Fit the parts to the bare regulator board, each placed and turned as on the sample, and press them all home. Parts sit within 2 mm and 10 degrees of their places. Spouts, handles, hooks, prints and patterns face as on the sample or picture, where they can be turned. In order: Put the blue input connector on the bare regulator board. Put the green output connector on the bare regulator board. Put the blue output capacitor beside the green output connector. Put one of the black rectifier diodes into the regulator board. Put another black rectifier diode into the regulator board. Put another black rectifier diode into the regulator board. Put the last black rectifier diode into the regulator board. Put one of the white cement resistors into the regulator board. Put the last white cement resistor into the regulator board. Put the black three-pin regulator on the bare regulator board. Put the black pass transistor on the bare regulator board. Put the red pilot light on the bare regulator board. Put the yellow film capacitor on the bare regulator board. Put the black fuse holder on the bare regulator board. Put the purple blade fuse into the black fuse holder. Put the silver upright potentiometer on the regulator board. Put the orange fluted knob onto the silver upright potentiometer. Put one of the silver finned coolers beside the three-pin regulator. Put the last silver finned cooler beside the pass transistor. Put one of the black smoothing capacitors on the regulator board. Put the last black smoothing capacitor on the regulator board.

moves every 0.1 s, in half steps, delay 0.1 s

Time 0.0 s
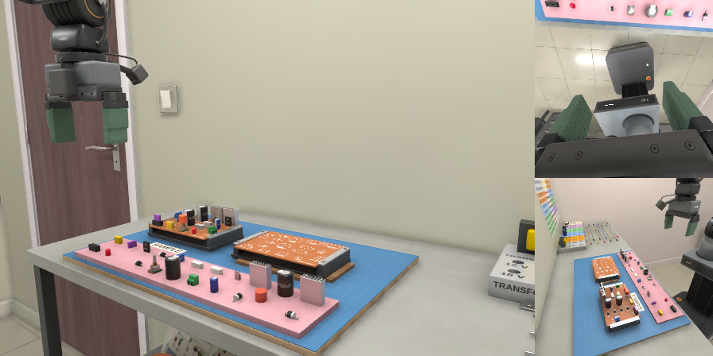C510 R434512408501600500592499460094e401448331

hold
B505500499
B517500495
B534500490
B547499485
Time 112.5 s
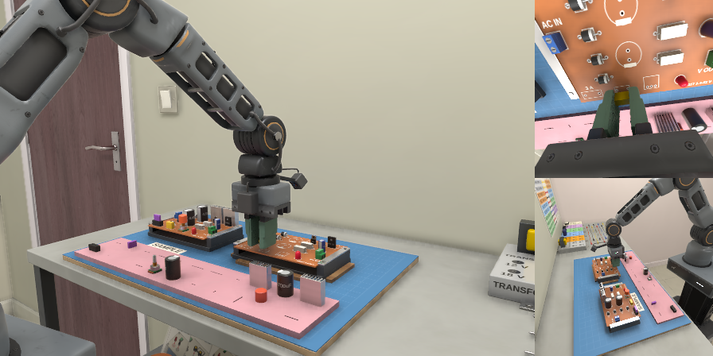C510 R498562433501600500580499440017e446465384

R498504500
R498506500
R500508500
R500512500
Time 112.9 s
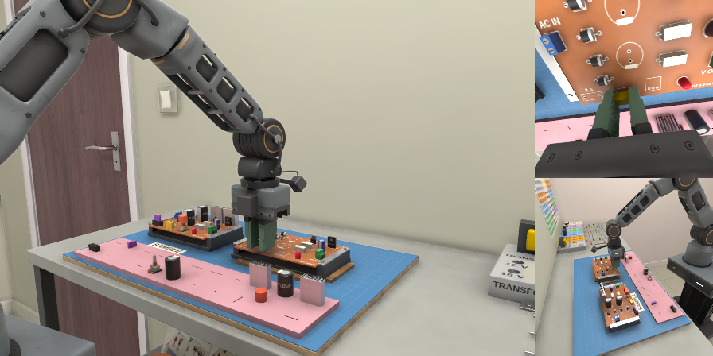C510 R498563433501600500580499440017e447465385

R500516500
R500522500
R500524500
hold
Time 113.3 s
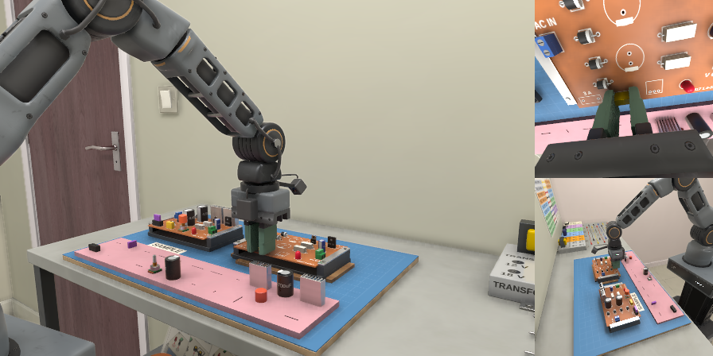C510 R498565433501600500580499440017e447466385

hold
R500512500
R500502500498502502510
R500500500500502502505
R500500500500500500500
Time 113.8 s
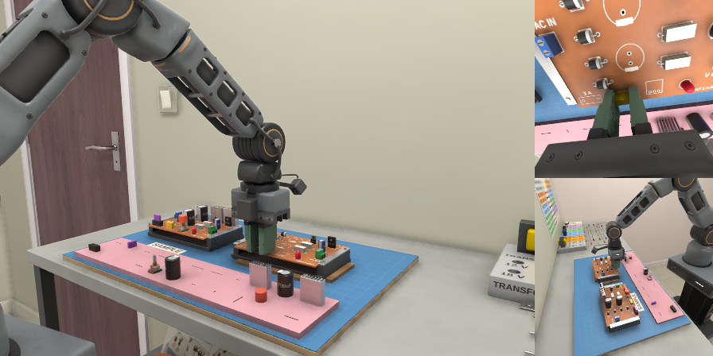C510 R498565433501600500580499440017e447466385

hold
hold
hold
hold
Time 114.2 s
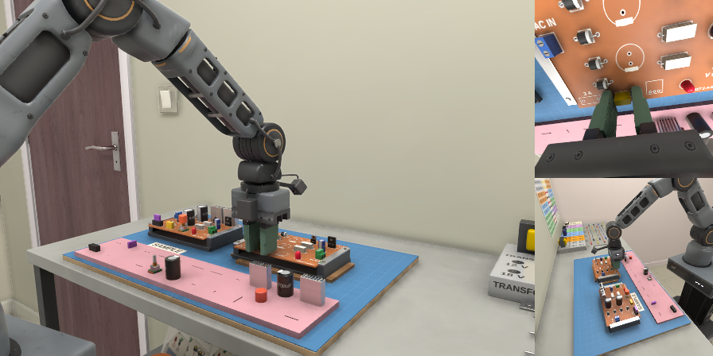C510 R498565433501600500580499440022e447466385

hold
R500490500
R500482500
R498474502
R492476503
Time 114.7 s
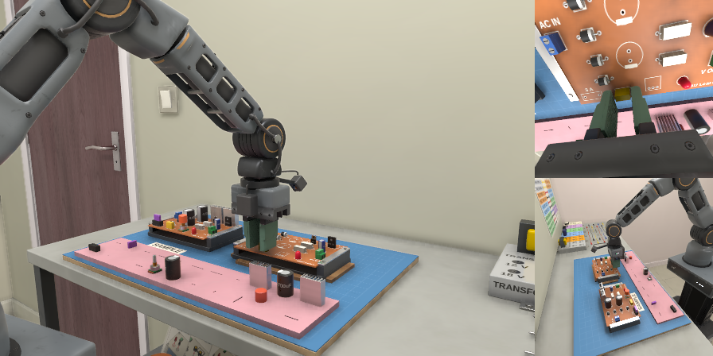C510 R498562433501600500580499440022e446465385

R471484507
R447496511500500500514
R416500518
R391500524
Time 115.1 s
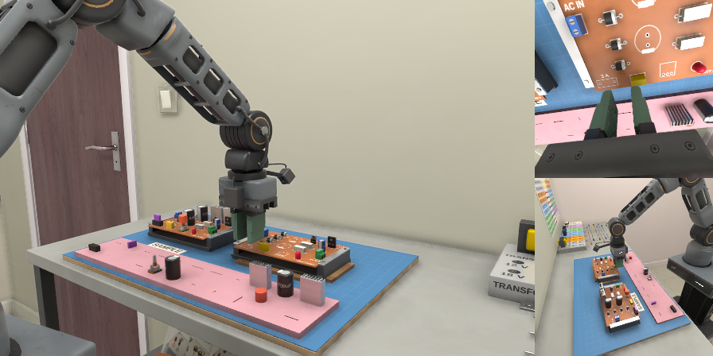C510 R490560435501600500580499440022e443462384

R379498527
R375500528
R377500528
R375500528500500502500
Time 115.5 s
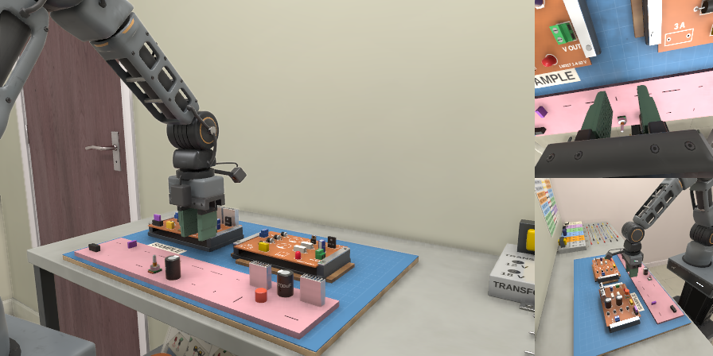C510 R465560441501600500580499440036e431458383

R375500528
R375502528
R375506528
R377510526
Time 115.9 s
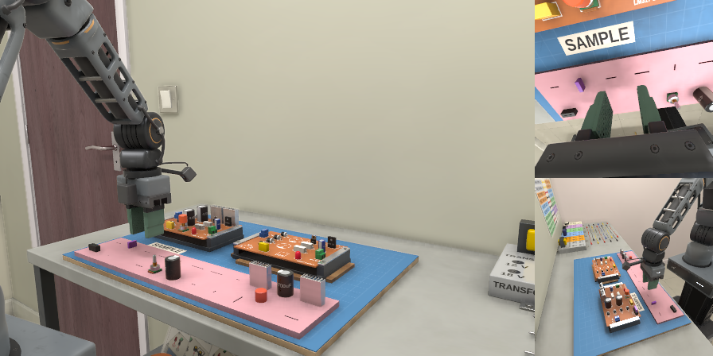C510 R439560447501600500580499440036e421456384

R383522525
R393532524
R422530519
R450522513
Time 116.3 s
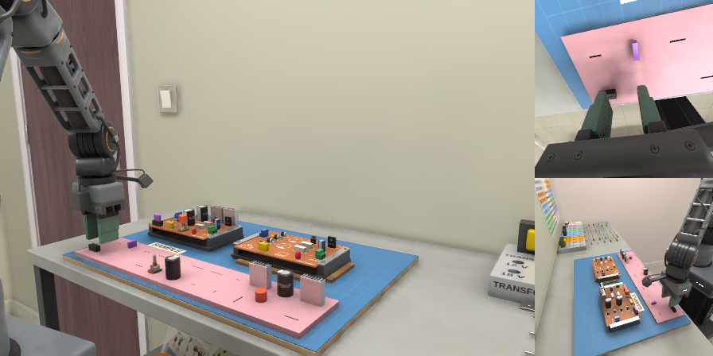C510 R416565452501600500580499440036e413458388

R477510506
hold
R500500500
hold
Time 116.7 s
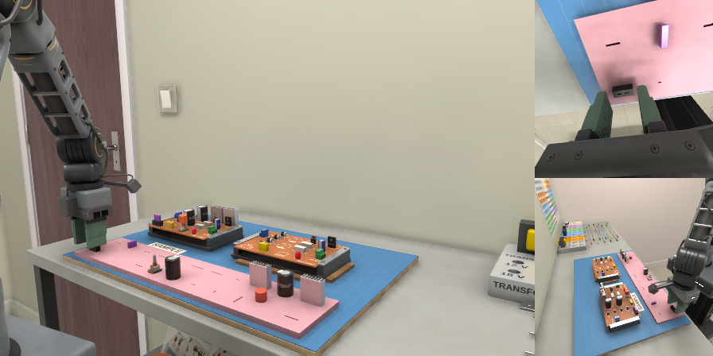C510 R411566453501600500580500440036e411459391

hold
hold
R500508500500500500496
R500516500
R500516500
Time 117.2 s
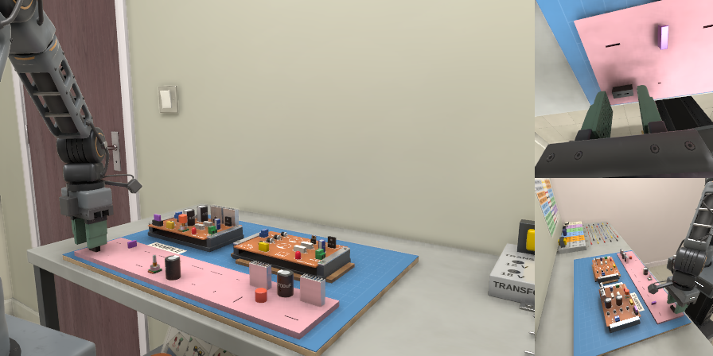C510 R411567453500600500580500440036e411459391

R500510500
hold
hold
R500500500500500500468
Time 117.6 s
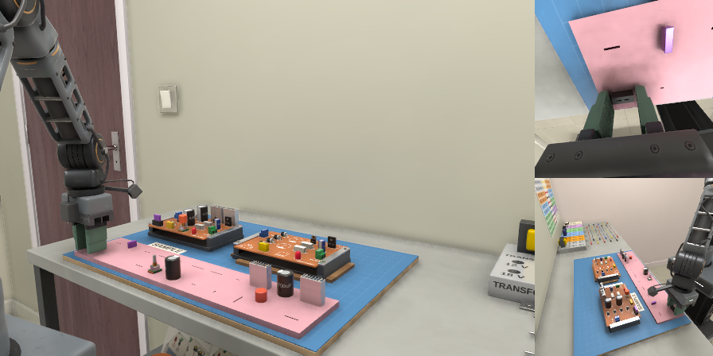C510 R411569453500600500580500440032e411460393

hold
hold
hold
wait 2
R500490500
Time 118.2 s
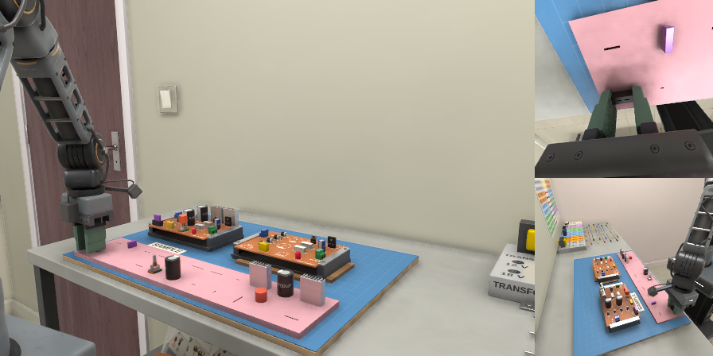C510 R411569453500600500580500440025e411460393

R500478500
R502462500
R508454499
R529460495
